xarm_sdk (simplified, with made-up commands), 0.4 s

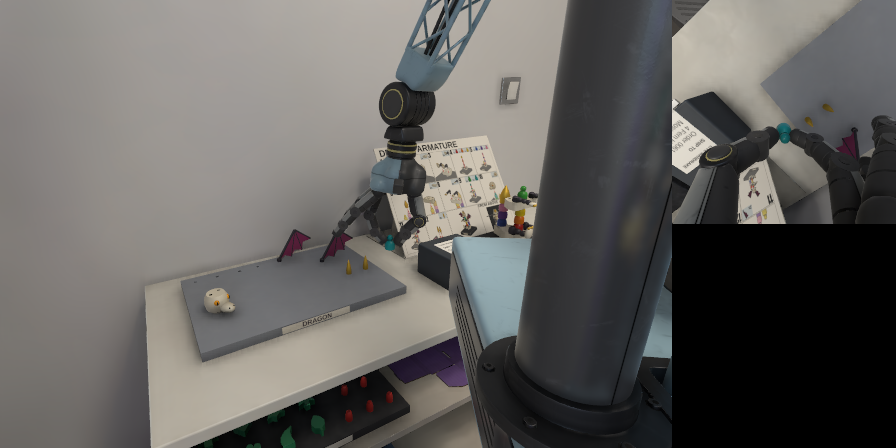R 531 312 107, 1 10 -99, 4 99 10, 12, tips 0 -19 176, 30 115 165, 0 17 178, -30 115 165. Camera -233 291 409, 93 17 -34, 17 -98 -4
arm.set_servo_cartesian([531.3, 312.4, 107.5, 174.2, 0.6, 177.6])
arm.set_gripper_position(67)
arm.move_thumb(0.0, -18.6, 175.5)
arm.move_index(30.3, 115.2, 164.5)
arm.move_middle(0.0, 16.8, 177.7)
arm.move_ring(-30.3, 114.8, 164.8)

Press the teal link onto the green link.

arm.set_servo_cartesian([575.8, 229.7, 159.6, 174.2, 0.1, 177.6])
arm.set_gripper_position(0)
arm.move_thumb(0.0, -13.4, 173.8)
arm.move_index(30.3, 113.3, 165.3)
arm.move_middle(0.0, 9.2, 175.1)
arm.move_ring(-30.3, 113.7, 165.4)
